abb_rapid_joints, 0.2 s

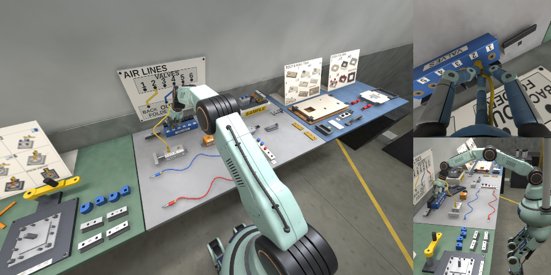R joints -3 52 55 20 47 -49, 726 101 933, 31 27 -91, 69 59 41, 6, tips 0 -13 147, 9 4 148, -10 4 148. Torso joints 273. Base. Head -25 48. Camera 45 177 1521, 61 -28 -74, -42 -91 0
MoveAbsJ [-2.9,52.2,54.5,19.5,47.2,-48.7], vmax, fine, tool0;
g_MoveTo 6.2;
Set_thumb [0.0,-12.7,146.8];
Set_index [9.4,4.1,147.9];
Set_middle [-9.6,4.2,147.6];
Set_torso [273.4];
Set_base [0.0,0.0,0.0];
Set_head [-25.0,48.1];

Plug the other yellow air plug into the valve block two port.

MoveAbsJ [-2.8,51.9,54.9,19.8,47.0,-48.9], vmax, fine, tool0;
g_MoveTo 24.2;
Set_thumb [0.0,-21.7,146.7];
Set_index [19.0,10.7,146.8];
Set_middle [-18.6,10.9,146.5];
Set_head [-24.9,48.0];
